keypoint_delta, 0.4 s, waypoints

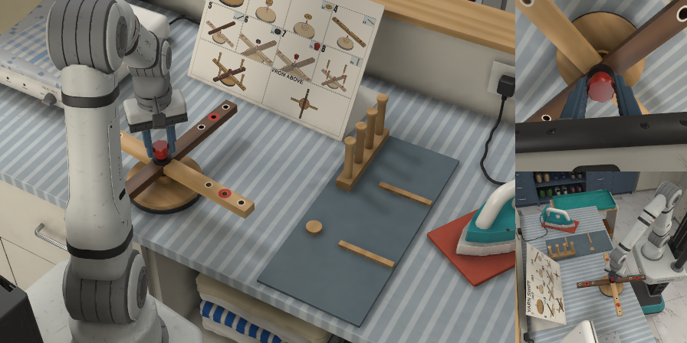R -215 1149 1234, -1 100 1, -96 0 -30, 33. Camera 1261, -1 70 71, 100 2 0

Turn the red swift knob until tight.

R500500500514500506486500495
